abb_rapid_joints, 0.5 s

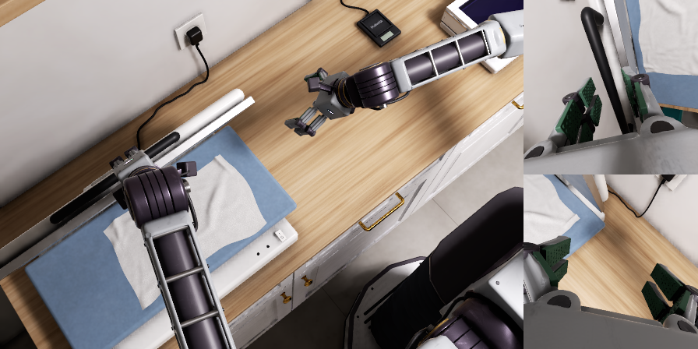R joints 85 23 -87 100 -125 65 53, 632 92 246, 55 32 -77, 50 -87 0, 111. L joints -8 112 24 99 -77 64 -71, 621 491 478, 62 0 -78, -78 0 -62, 43. Torso joints 422. Camera 164 512 1377, 32 -20 -93, -61 -79 -4
T_ROB_R: MoveAbsJ [85.4,23.3,-86.6,99.9,-124.6,65.4,52.7], vmax, fine, tool0;
T_ROB_R: g_MoveTo 111.5;
T_ROB_L: MoveAbsJ [-8.3,112.2,24.2,98.7,-77.5,63.7,-71.2], vmax, fine, tool0;
T_ROB_L: g_MoveTo 42.9;
Set_torso [422.0];

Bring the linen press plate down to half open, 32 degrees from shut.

T_ROB_R: MoveAbsJ [85.5,23.3,-86.6,100.0,-124.6,65.4,52.8], vmax, fine, tool0;
T_ROB_L: MoveAbsJ [-13.5,114.0,24.1,97.3,-77.5,58.4,-71.1], vmax, fine, tool0;
T_ROB_L: g_MoveTo 41.6;
